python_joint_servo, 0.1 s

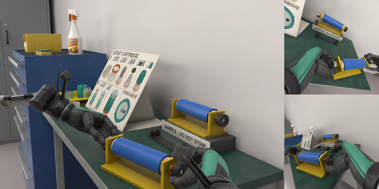R joints -1 42 31 86 125 -73 -32, 458 -407 60, 16 87 -47, 92 5 40, 44, tips 15 17 124, 24 76 126, 6 76 126, -10 41 62, -22 40 56. L joints 59 28 -74 117 16 -50 119, 455 -157 59, -4 -87 -50, -98 -5 17, 24, tips 15 -25 124, 21 -64 126, 4 -64 125, -12 -58 122, -27 -60 109. Torso joints 150. Base. Camera 5 -769 342, 67 72 -20, 73 -68 0
right.servo_j([-0.021, 0.734, 0.548, 1.502, 2.180, -1.276, -0.552])
right.gripper.move(0.044)
right.move_thumb(0.015, 0.017, 0.124)
right.move_index(0.024, 0.076, 0.126)
right.move_middle(0.006, 0.076, 0.126)
right.move_ring(-0.010, 0.041, 0.062)
right.move_little(-0.022, 0.040, 0.056)
left.servo_j([1.035, 0.481, -1.288, 2.047, 0.286, -0.870, 2.085])
left.gripper.move(0.024)
left.move_thumb(0.015, -0.025, 0.124)
left.move_index(0.021, -0.064, 0.126)
left.move_middle(0.004, -0.064, 0.125)
left.move_ring(-0.012, -0.058, 0.122)
left.move_little(-0.027, -0.060, 0.109)
torso.move(0.150)
base.move(0.000, 0.000, 0.000)

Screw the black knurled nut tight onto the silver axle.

right.servo_j([0.133, 0.538, 0.594, 1.347, 2.283, -1.460, -1.002])
right.move_thumb(0.014, 0.016, 0.124)
right.move_index(0.024, 0.077, 0.125)
right.move_ring(-0.010, 0.040, 0.064)
right.move_little(-0.022, 0.040, 0.058)
left.servo_j([1.035, 0.481, -1.288, 2.046, 0.286, -0.868, 2.085])
left.gripper.move(0.009)
left.move_thumb(0.019, -0.054, 0.114)
left.move_index(0.020, -0.043, 0.118)
left.move_middle(0.004, -0.057, 0.122)
base.move(0.000, 0.000, 0.001)
